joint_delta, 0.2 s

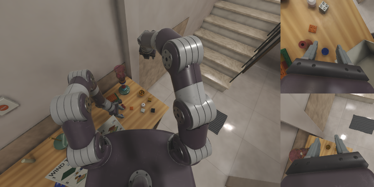R joints -19 31 7 80 148 -38 57, 617 -77 422, 52 -17 -84, -29 -96 1, 48. L joints 11 42 54 83 77 31 6, 355 136 78, 0 -51 -86, -100 -6 4, 61. Torso joints 830. Base. Camera 12 0 912, 53 -2 -85, -3 -100 0

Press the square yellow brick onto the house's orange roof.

L436467469540540491608491 B500500500
